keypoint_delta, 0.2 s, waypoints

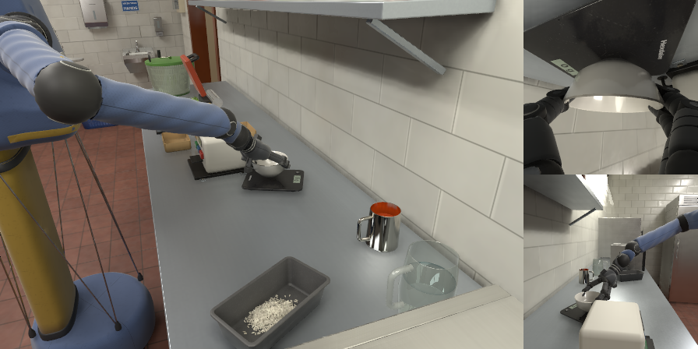R 10 554 1269, 39 64 67, -86 -1 51, 114, tips 0 -66 177, 15 66 178, -15 74 178. Camera 639, -2 43 90, 100 4 0

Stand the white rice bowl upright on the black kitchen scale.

R501514498487499508513499493t500520501i500478500m500480502
